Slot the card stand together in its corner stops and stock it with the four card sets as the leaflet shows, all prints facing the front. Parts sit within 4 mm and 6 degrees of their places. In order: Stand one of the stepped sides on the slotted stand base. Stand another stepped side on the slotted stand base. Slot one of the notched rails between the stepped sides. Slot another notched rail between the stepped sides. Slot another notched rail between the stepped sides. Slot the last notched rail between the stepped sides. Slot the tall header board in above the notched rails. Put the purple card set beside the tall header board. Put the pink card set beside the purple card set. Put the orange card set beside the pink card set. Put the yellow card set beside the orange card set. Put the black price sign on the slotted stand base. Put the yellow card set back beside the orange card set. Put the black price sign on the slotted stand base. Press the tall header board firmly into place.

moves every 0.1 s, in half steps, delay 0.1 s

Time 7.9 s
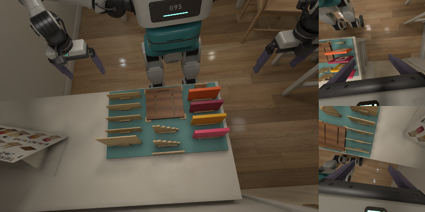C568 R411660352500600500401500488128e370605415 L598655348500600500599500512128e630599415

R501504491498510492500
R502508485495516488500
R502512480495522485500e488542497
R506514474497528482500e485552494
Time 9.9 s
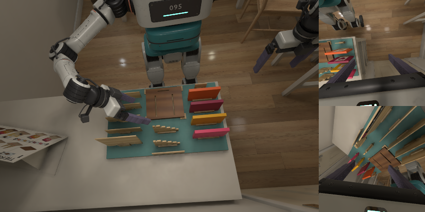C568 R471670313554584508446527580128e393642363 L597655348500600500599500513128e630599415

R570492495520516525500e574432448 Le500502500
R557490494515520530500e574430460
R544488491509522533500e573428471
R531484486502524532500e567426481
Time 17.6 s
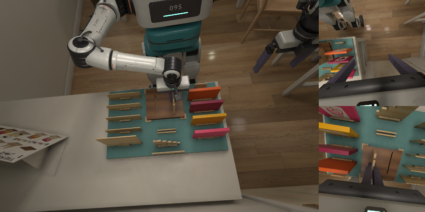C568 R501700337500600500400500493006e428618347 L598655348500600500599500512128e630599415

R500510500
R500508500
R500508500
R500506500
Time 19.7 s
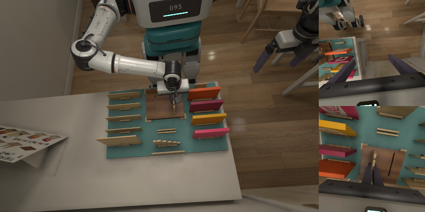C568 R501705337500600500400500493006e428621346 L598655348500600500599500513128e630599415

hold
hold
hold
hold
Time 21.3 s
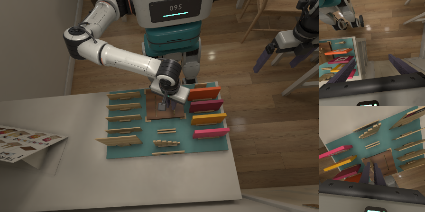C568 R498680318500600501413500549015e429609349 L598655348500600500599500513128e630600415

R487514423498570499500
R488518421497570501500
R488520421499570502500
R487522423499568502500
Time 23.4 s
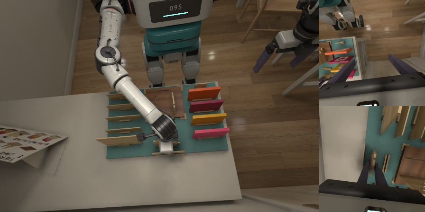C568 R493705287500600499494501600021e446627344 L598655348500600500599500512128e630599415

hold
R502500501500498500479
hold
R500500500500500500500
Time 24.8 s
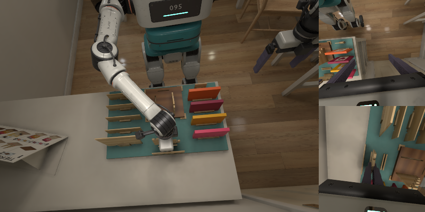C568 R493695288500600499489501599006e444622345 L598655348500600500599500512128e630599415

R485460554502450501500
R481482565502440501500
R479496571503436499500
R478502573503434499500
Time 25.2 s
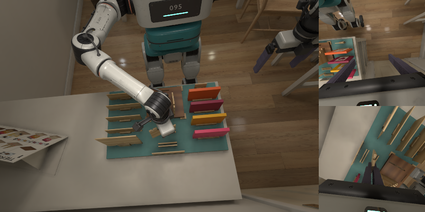C568 R489688300500600499452501588006e432614347 L598655348500600500599500512128e630599415

R479502571502434501500
R480504574502434501500
R480504574502434501500e453496517
R478506573502434501500e458496517
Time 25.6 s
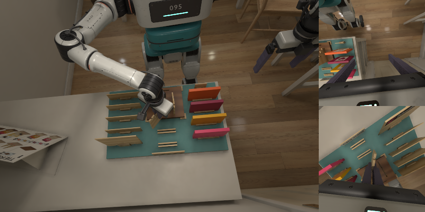C568 R485689316500600499416501554006e419613350 L598655348500600500599500513128e630599415

R479510571502434501500e460502516
R481514568502438501500e463508516
R483518562502446501500e469506514
R486524543502462501500e479508508
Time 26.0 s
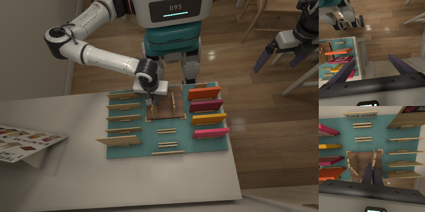C568 R480691331500600499400500508006e410613354 L598655348500600500599500513128e630599415

R493526524502478501500e490514501
R498518511502490501500e499512497
Re498506499
hold
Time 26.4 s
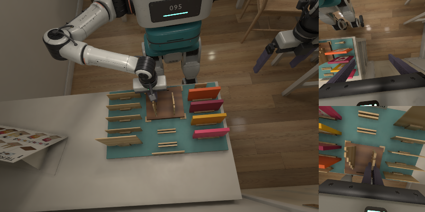C568 R479695336500600500400500493006e407616355 L598655348500600500599500512128e630599415

hold
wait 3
R500510500
R500522500
R500524500
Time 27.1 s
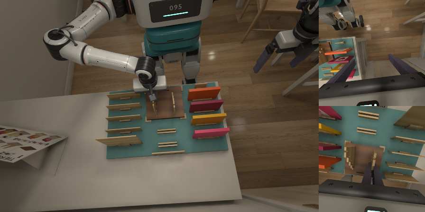C568 R479696336500600500400500493006e407616355 L598655348500600500599500513128e630599415

R501522498
R500516500
R500512500
R500510500
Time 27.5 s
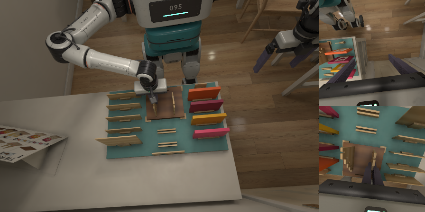C568 R479701336500600500400500493006e407619354 L598655348500600500599500512128e630599415

R500508500
R500504500
R500504500
hold
hold
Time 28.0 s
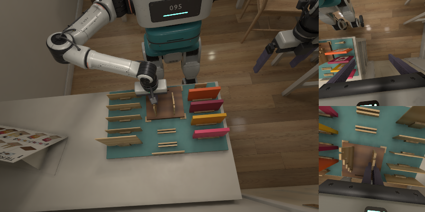C568 R479702336500600500400500493006e407619354 L598655348500600500599500512128e630599415

R500508500
R500514500
R500516500
R500518500
R500520500
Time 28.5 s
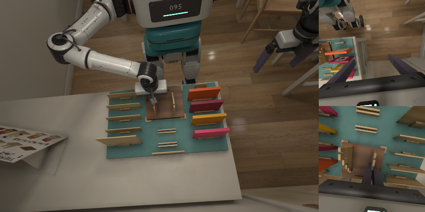C568 R479703336500600500400500493006e408620354 L598655348500600500599500512128e630599415

R500522500
R498518499501500498500
Re500502500
R500512500
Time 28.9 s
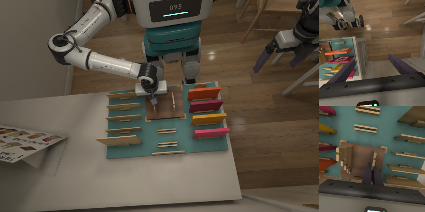C568 R479705336500600500400500493006e408621353 L598655348500600500599500512128e630599415

hold
hold
R500506500
R500502500500500500510
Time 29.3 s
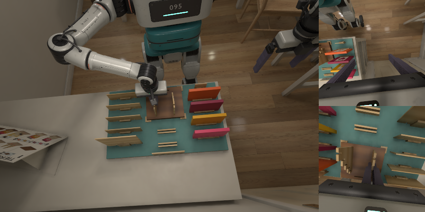C568 R479705336500600500400500493006e408620353 L598655348500600500599500513128e630599415

R500500500500500500509
hold
hold
hold
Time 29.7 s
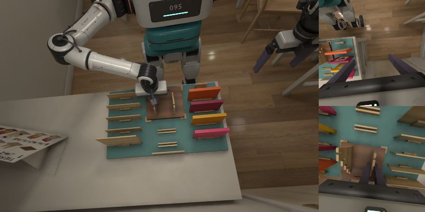C568 R479705336500600500400500493015e408620353 L598655348500600500599500513128e630599415

hold
R500496500 L496500500
R500478500 L478502494
R500454500 L455502490502496504493
R497432501500502500500 L426506484508486510500
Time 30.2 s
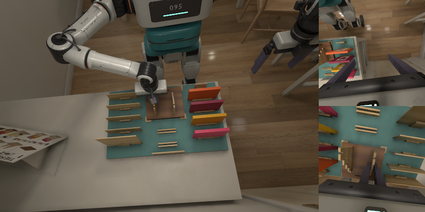C568 R479702336500600500400500493015e407619354 L594655347500600500599500513128e629599414

R493420500500508500500 L406510478513476517481e462478446
R478434506503524499500 L402516477521464524500e463488444
R462456513503540499500e467476529 L405520480526454531475e473504447
R450478517500554500500e457484535 L416520481528450535500e485518459
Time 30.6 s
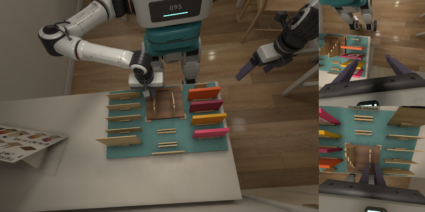C568 R475687337501600500400501506015e404613357 L575658342484598511593511535100e622595403

R444494521500564500500e450496538 L429518482528448535488e496526472
R439506522502568501500 L438518483528448535500e505532480
R439510522502568501500 L441518482528448535488e512536488
R439516522502568501500 L442520480527448537500e516538496
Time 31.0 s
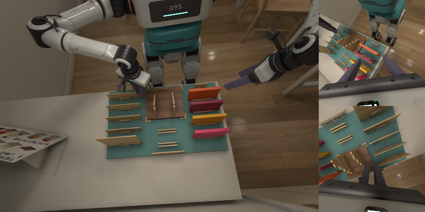C568 R463686341501600500414500552015e393612365 L559662338454586519568521571076e620600395

R440518520500568500503 L440520479527448537488
R437522521500568500500 L431524479528450535500
R437524521502568501500 L421530477526450534491
R440528520502566501500 L412538476524454530500
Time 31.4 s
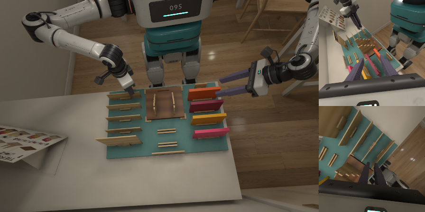C568 R449690345501600500451501587018e382616376 L545667334427567512530516594054e623608394

R445530519501562503500 L406542478522460527495e498534483
R459534515502548501500 L404544481517468522500e487530471
R473534510500530500500 L405546484512476516500e481532466
R488524505 L408546488507484511500e473534459
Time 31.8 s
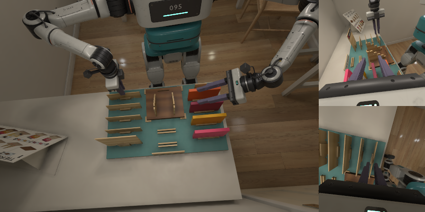C568 R439697349501600500490500600018e374623387 L525676329414551499501503600048e623616390

R496512500499504502500 L412544492503490506500e467528458
L429536495500496504500e468526463
L448526498499498502500
L470514499
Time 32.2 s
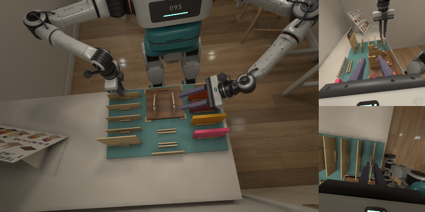C568 R437699349500600500494500600018e373624388 L508685327412547495494499600048e616623381

L488506500
L497502501
hold
hold
R500512500 L500500500
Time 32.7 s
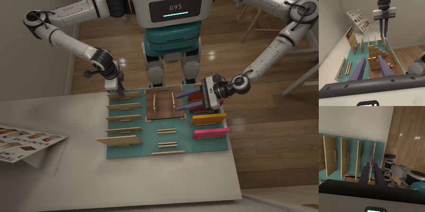C568 R438699349500600500494500600018e373624388 L505686327412547494493500600048e614624379

R500526500 L498502499
R500538500501498498500 L487510499
R499542502 L475516499
R499536502 L471516497
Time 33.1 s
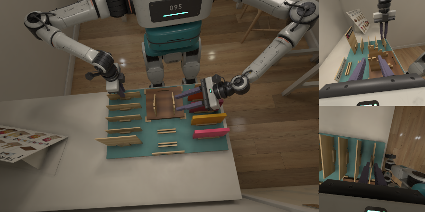C568 R438704349500600500493500600018e374625387 L504687327412547494494500600048e613625378

R500524500500500500500 L476512498497500501500
R500512500 L487508499
hold
hold
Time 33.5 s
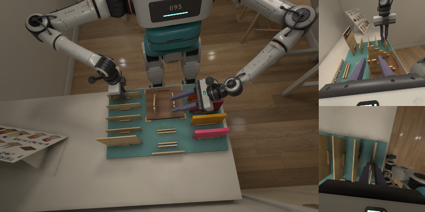C568 R438710349500600500493500600018e374627386 L499690327412547494494501600048e610627375

R502500501500500500482 L500500500500500500460
L500500500500500500460
R500500500 L500500500500500500460
hold
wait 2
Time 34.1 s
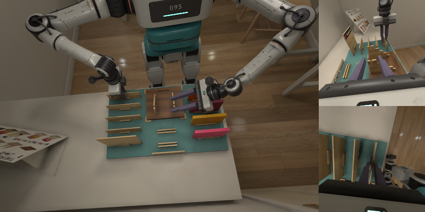C568 R438710349500600500493500600018e374627386 L499690326412547494494501600048e610627375

hold
L500500500500500500462
hold
hold
R500478500
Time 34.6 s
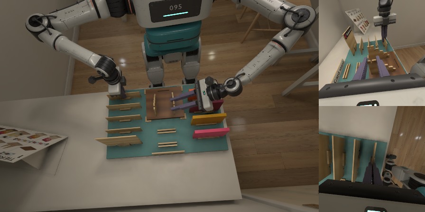C568 R438710349500600500493500600003e374627386 L499690326412547494494501600033e610627375

R500452500e498482508
R504424500
R514410499
R532418500
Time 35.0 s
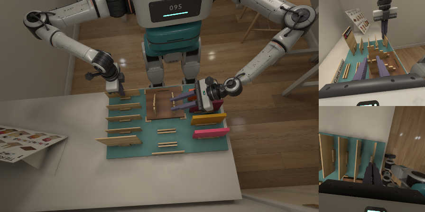C568 R438700349501600500493500600003e374624388 L499690326412547494494501600033e610627375

R552436498
R576462496
R597484496e565452424
R606494497e578454423
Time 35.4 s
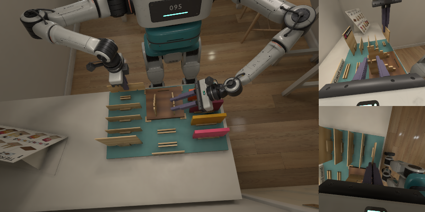C568 R449686349500600500493500600003e380616379 L499690326412547494494501600033e610627375

R607496495e585464427
R609496496e590472432
R606500497e592478442
R594512497e581490452
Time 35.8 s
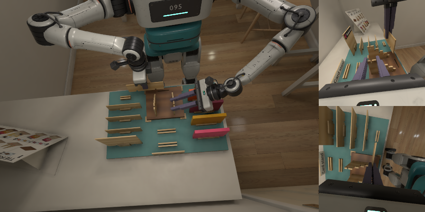C568 R472685348499600501493499600003e399607362 L499690326412547494494501600033e610627375

R574526497e568502463
R543538497
R519540499
R504526500
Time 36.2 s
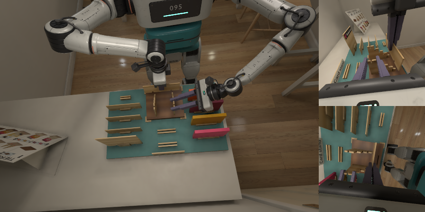C568 R488690348500600501493499600003e415607354 L499690326412546494494501600033e610628375

hold
hold
hold
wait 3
R501510498
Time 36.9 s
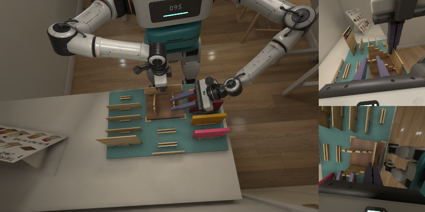C568 R489693348500600500493500600003e416608353 L499690326412547494494501600033e610627375

R500520496
R499524497
R501520498498502499500
R501518498
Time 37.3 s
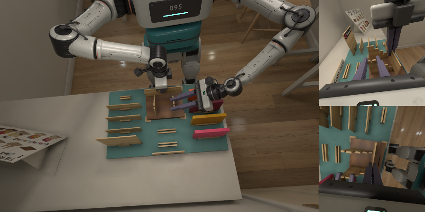C568 R489697348500600501493499600003e416610352 L499690326412547494494501600033e610627375

R500518500500500500500
R498522499
R498524499
R500518500
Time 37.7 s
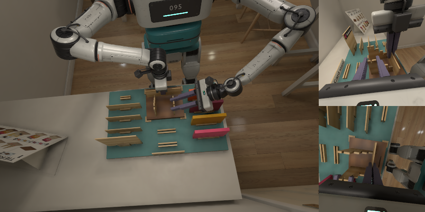C568 R489700347501600500494500600003e416612352 L499690327412547494494501600033e610628375

R500512500
hold
hold
R498504499
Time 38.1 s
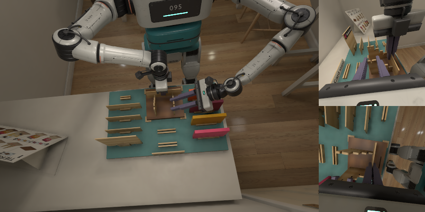C568 R489702348500600500494500600003e417613351 L499690326412547494494501600033e610627375

hold
hold
R498506499
R498508499
